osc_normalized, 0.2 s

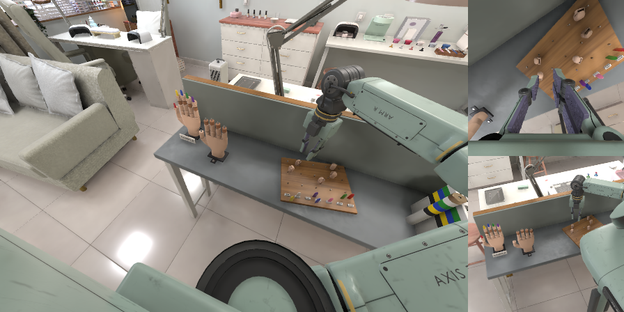R 701 -73 129, 0 0 -100, -56 -83 0, 25. Base. Camera 229 28 565, 62 23 -75, 35 -93 0

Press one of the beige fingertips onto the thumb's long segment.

[0.036, -0.308, -0.104, 0.007, 0.006, -0.499, 0.58, 0.000, 0.000, 0.000]
